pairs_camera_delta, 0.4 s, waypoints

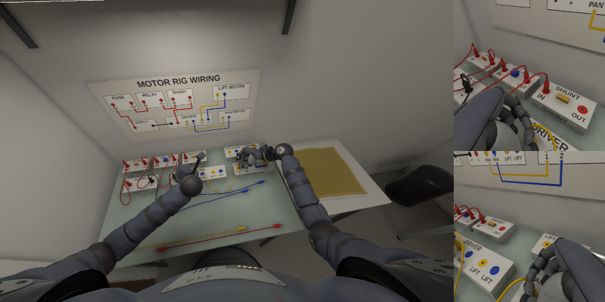R 55 67 729, -60 70 38, -43 -68 59, 0, tips 18 39 107, 19 51 108, 6 45 63, -10 43 56, -22 41 51. L -158 96 709, 24 15 96, 91 31 -28, 0, tips 18 -40 106, 20 -52 108, 7 -45 63, -10 -43 56, -22 -42 51. Base. Camera 676, 0 -62 -78

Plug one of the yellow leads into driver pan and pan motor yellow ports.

R: position x=+0 y=-1 z=-1 rotation rx=+0.0 ry=-0.2 rz=+0.1 grip=+11 thumb thumb_x=+0 thumb_y=-12 thumb_z=+0 index index_x=-1 index_y=+14 index_z=+0 middle middle_x=+0 middle_y=-2 middle_z=+11 ring ring_x=+0 ring_y=-3 ring_z=+9 little little_x=+0 little_y=-2 little_z=+6 | L: position x=+0 y=-2 z=-2 rotation rx=+0.2 ry=+0.0 rz=+0.0 grip=+9 thumb thumb_x=+0 thumb_y=+11 thumb_z=+0 index index_x=-2 index_y=-12 index_z=+0 middle middle_x=+0 middle_y=+2 middle_z=+11 ring ring_x=+0 ring_y=+3 ring_z=+10 little little_x=+1 little_y=+3 little_z=+9 | base forward=+0 left=+0 turn_left=+0.0
